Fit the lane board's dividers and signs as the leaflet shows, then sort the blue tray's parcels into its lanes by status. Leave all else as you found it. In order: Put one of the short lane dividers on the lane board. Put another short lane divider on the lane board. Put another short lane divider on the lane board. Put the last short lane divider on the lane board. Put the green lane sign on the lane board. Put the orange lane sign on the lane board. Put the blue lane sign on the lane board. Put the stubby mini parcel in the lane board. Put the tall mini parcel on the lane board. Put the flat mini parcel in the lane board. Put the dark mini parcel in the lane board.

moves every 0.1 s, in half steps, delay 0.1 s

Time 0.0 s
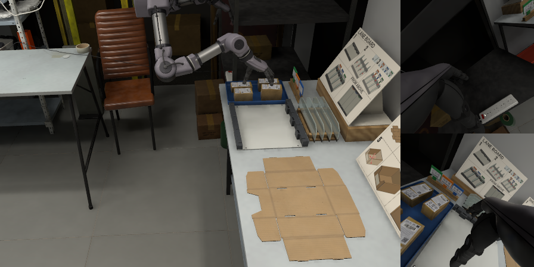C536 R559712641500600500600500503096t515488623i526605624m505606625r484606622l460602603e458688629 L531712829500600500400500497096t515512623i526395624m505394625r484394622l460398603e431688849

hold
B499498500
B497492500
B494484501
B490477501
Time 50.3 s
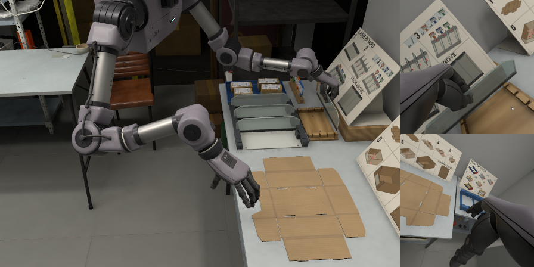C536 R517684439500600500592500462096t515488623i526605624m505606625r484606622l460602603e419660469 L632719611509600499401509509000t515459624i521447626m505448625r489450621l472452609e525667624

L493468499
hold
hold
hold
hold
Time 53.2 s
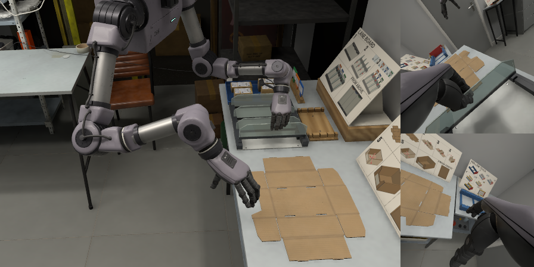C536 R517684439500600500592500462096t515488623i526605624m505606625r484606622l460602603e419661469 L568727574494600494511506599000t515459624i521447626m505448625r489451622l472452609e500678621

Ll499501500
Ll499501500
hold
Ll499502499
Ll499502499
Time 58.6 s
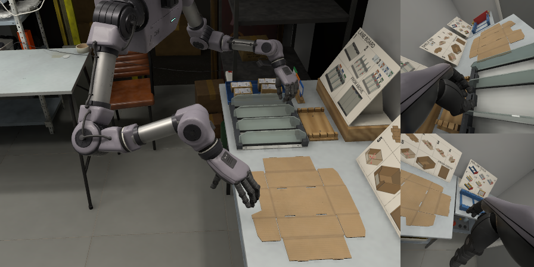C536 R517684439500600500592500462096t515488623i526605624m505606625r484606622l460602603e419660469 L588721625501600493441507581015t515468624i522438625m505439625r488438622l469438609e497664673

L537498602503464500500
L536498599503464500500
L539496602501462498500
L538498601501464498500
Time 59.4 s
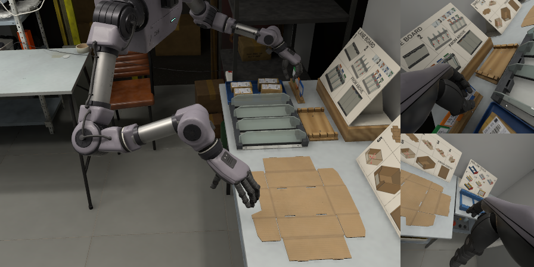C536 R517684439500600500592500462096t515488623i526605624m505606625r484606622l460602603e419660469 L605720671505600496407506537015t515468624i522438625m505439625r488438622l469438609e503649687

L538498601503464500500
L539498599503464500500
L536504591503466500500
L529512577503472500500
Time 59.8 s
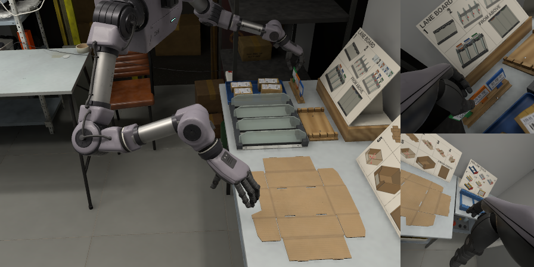C536 R517684439500600500592500462096t515488623i526605624m505606625r484606622l460602603e419661469 L613719693506600498401506509015t515468624i522438625m505439625r488438622l469438609e510649685

L520522551503480500500
L511528528503488500500
L504522508
L500514500
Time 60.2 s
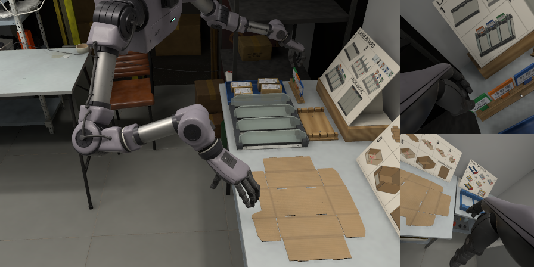C536 R517684439500600500592500462096t515488623i526605624m505606625r484606622l460602603e419661469 L617722703506600500400506496015t515468624i522438625m505439625r488438622l469438609e516650680

L500506497500500500500
hold
hold
L500500500
hold
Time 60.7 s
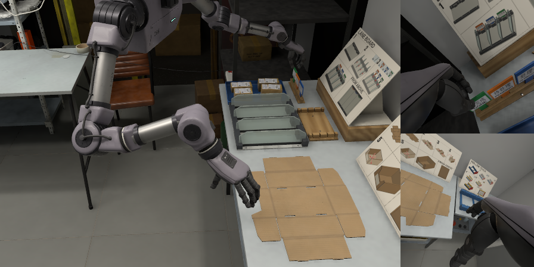C536 R517684439500600500592500462096t515488623i526605624m505606625r484606622l460602603e419661469 L617724703507600500400507496015t515468624i522438625m505439625r488438622l469438609e517651678

hold
L500510500
L500520500
L501526498
L501528498
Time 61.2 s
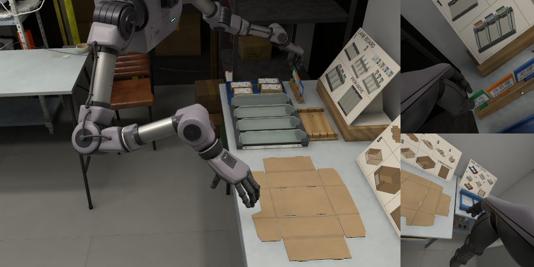C536 R517684439500600500592500462096t515488623i526605624m505606625r484606622l460602603e419661469 L617728703506600500400506496015t515468624i522438625m505439625r488438622l469438609e520651676

L500522500
L498518499
L498510499
hold
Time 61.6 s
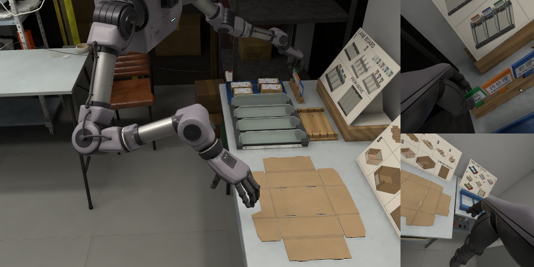C536 R517684439500600500592500462096t515488623i526605624m505606625r484606622l460602603e419661469 L617732703507600500400507496015t515468624i522438625m505439625r488438622l469438609e522652673

hold
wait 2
L500500500500502500500t500496500i500503500m500503500r500504500l501503500
L499500502500504500500t500494500i500504500m500505500r500505500l501504500
L499500502500504500500i500505500m500505500r500505500l501504500
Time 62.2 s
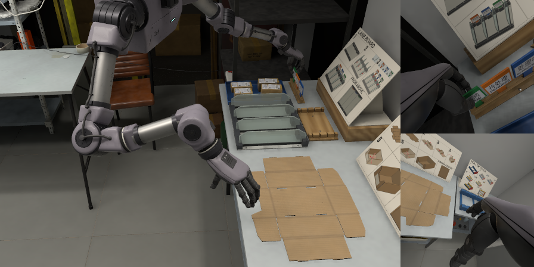C536 R517684439500600500592500462096t515488623i526605624m505606625r484606622l460602603e419661469 L617732703507600500400507498009t515465625i522441625m505442625r488441622l469440609e522652673

L500500500500504500500t500495500i500505500m500505500r500505500l501504500
L501500498500506500500t500495500i500505500m500505500r500505500l501504500
L501498498500508500500t500495500i500505500m500505500r500505500l501505500
L500498500500508500500t501492497i500504498m500502499r500505500l501506500
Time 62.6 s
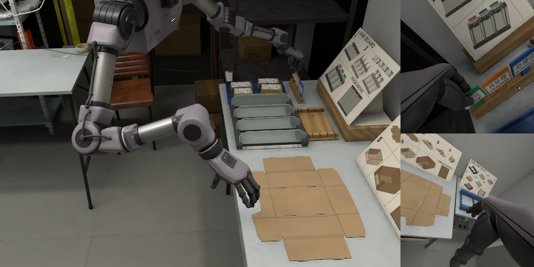C536 R517684439500600500592500462096t515488623i526605624m505606625r484606622l460602603e419660469 L617732703507600500400507502001t515462625i521445626m505447626r489447622l470445609e524651673

L499500502500506500500t503474488i499512494m500506496
L499494502500504500500t506461477i498520490m500510494r500506497
L500484500500504500500t507458473i498523488m500512493r501508496
L500466500t507459474i498524487
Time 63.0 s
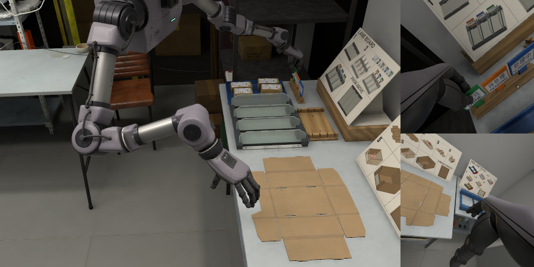C536 R517684439500600500592500462096t515488623i526605624m505606625r484606622l460602603e419661469 L617730703507600500400507506000t515458624i521445625m505447625r489449622l471450609e523650674

L500448503t507460475i498525487m500513493
L493432502
L489420501
L487430500
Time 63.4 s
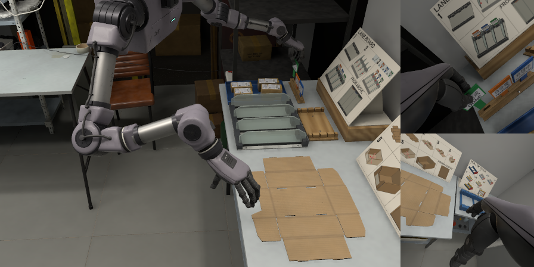C536 R517684439500600500592500462096t515488623i526605624m505606625r484606622l460602603e419660469 L615716703507600500400507506000t515458624i521445625m505447625r489450622l471450609e513645686

L490446497
L494470498
L497492500
hold
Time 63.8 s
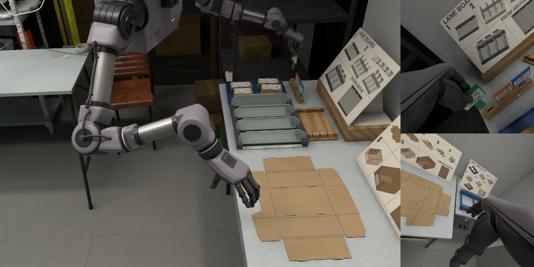C536 R517684439500600500592500462096t515488623i526605624m505606625r484606622l460602603e419660469 L614708703507600500400507506000t515458624i521445625m505447625r489450622l471450609e509639693

L500500500
L500498497
L497496482
L496494462
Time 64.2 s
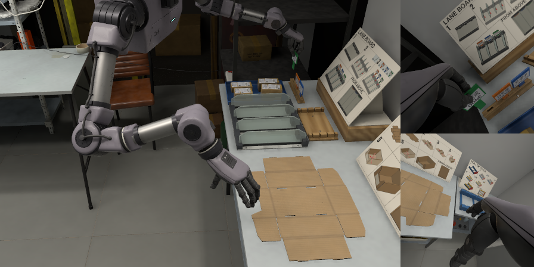C536 R517684439500600500592500462096t515488623i526605624m505606625r484606622l460602603e419661469 L614708701507600499400507506000t515458624i521445625m505447625r489450622l471450609e509639693

L492492435500502500500
L487492410498502499500
L485496398498502499500
L484498395
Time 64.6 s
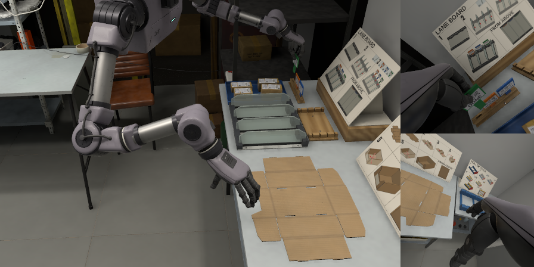C536 R517684439500600500592500462096t515488623i526605624m505606625r484606622l460602603e419661469 L611706684507600499401507508000t515458624i521445625m505447625r489450622l471450609e504642693

L486500393500502497500
L487500395500504497500
L486500393
L487500392500502500500
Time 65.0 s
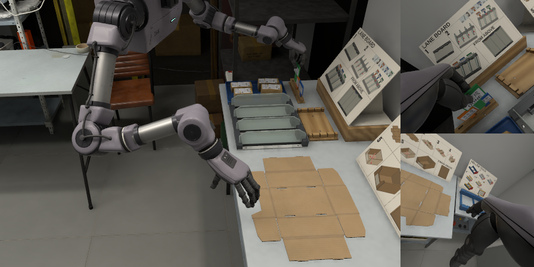C536 R517684439500600500592500462096t515488623i526605624m505606625r484606622l460602603e419661469 L608706660509600499401509509000t515458624i521445625m505447625r489450622l471450609e500655684

L487500395500502500500
L484500395498504499500
L486500396
L486502396501502498500
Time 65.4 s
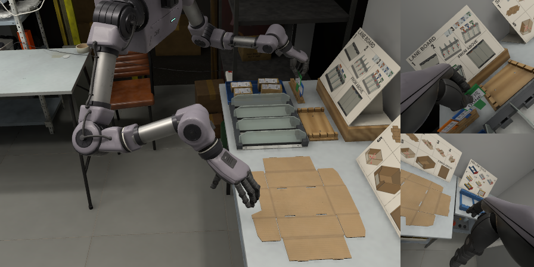C536 R517684439500600500592500462096t515488623i526605624m505606625r484606622l460602603e419661469 L605706637510600499401510511000t515458624i521445625m505447625r489450622l471450609e498669664

L486502393501502498500
L486500393t506461476
L487500395498502499500
L486500396498504499500
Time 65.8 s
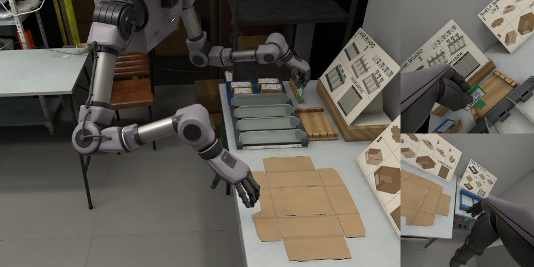C536 R517684439500600500592500462096t515488623i526605624m505606625r484606622l460602603e419661469 L602706613511599499401511512000t515458624i521445625m505447625r489450622l471450609e496678638

L484500395
L486504399500502500500
L489520417501502498500
L493538444
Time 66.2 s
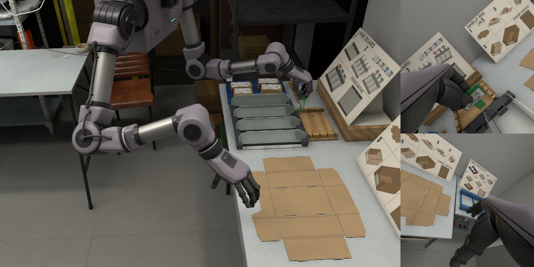C536 R517684439500600500592500462096t515488623i526605624m505606625r484606622l460602603e419661469 L599708592511599499402511514000t515458624i521445625m505447625r489450622l471450609e492679614

L495554472
L498564490
L500554500
L500538503
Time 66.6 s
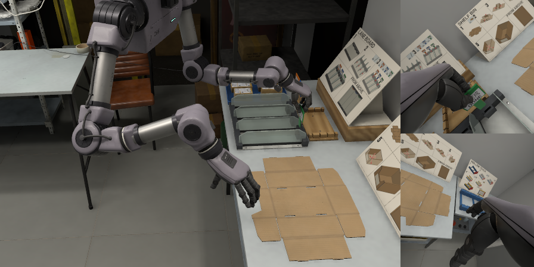C536 R517684439500600500592500462096t515488623i526605624m505606625r484606622l460602603e419661469 L598720588511599499402511514000t515458624i521445625m505447625r489450622l471450609e490679612

L500518500
L500508500
L500502500
hold
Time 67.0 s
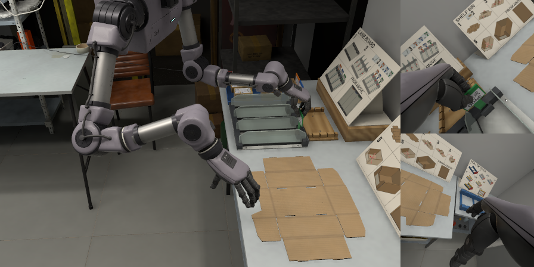C536 R517684439500600500592500462096t515488623i526605624m505606625r484606622l460602603e419661469 L598723588512599499402512514000t515458624i521445625m505447625r489450622l471450609e490679612

hold
L500502500500502500500
L500504497499502502500
L500506497499502502500
L501508498499502502500
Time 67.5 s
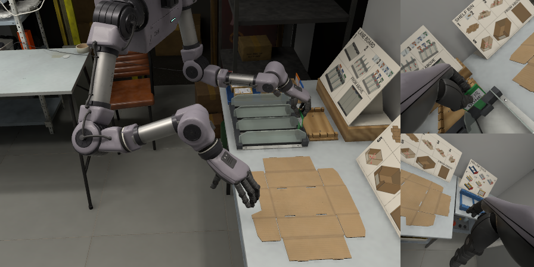C536 R517684439500600500592500462096t515488623i526605624m505606625r484606622l460602603e419661469 L598724588511599498402511515000t515458624i521445625m505447625r489450622l471450609e491679612

L500510500
L500508500
L500510500
L502510501
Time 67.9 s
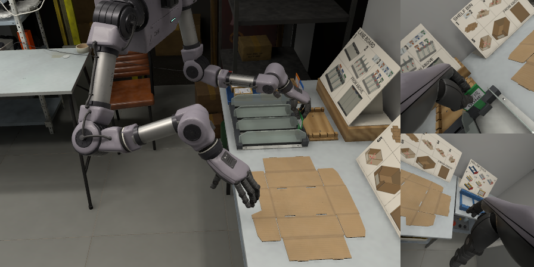C536 R517684439500600500592500462096t515488623i526605624m505606625r484606622l460602603e419661469 L598726588510599498402511516000t515458624i521445625m505447625r489450622l471450609e491679613

L502510501
L502510501
L500510500
L500510500
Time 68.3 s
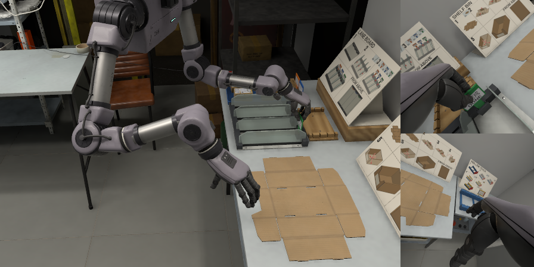C536 R517684439500600500592500462096t515488623i526605624m505606625r484606622l460602603e419661469 L598728588510599498402511516000t515458624i521445625m505447625r489450622l471450609e491679613

L500510500
L500508500
L500510500
L500510500
